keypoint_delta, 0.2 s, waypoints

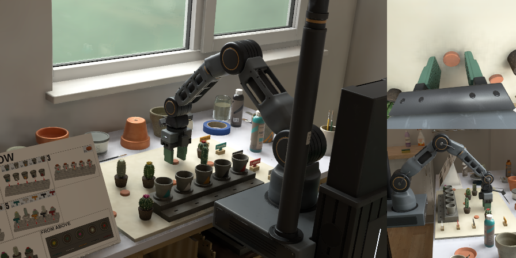R -8 811 1864, 1 100 0, 75 0 66, 46. Base. Camera 846, 2 35 94, 100 -7 0

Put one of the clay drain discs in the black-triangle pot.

R500505500 B500500500
